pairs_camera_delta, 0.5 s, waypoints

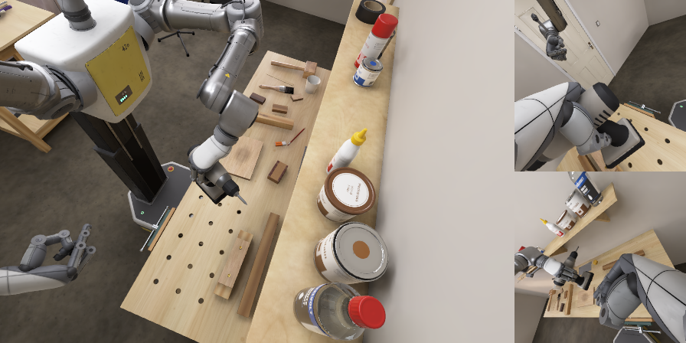R -369 125 506, 17 -66 73, 80 52 29, 0, tips 23 48 87, 19 52 135, 6 47 80, -11 43 71. L -154 1 715, -10 48 87, 75 -54 39, 26, tips 14 -23 134, 26 -63 135, 6 -66 135, -11 -58 130. Camera 1054, 10 -48 -87

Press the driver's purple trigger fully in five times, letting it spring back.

R: position x=+40 y=-20 z=+18 rotation rx=+13.9 ry=+2.8 rz=+3.7 thumb thumb_x=+0 thumb_y=+1 thumb_z=+1 index index_x=+0 index_y=+0 index_z=+0 middle middle_x=+0 middle_y=+0 middle_z=+0 ring ring_x=+0 ring_y=+0 ring_z=+0 | L: position x=-89 y=-16 z=-90 rotation rx=-1.4 ry=+6.8 rz=+11.7 grip=-15 thumb thumb_x=-7 thumb_y=-40 thumb_z=-15 index index_x=-4 index_y=+19 index_z=-9 middle middle_x=+0 middle_y=+14 middle_z=-7 ring ring_x=+0 ring_y=+3 ring_z=-1
